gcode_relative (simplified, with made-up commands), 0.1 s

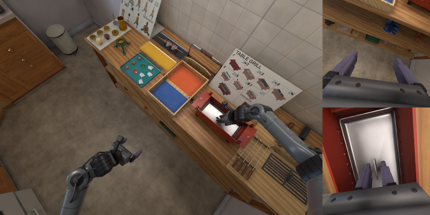R 465 -392 58, 17 17 -97, 70 -72 0, 26. L 295 148 181, 40 -37 -84, -61 -79 6, 94. Base. Head -2 69. Camera 216 -2 934, 36 -1 -93, -3 -100 0

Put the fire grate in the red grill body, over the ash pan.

T1 G91 G1 X-0.8 Y0.0 Z14.0
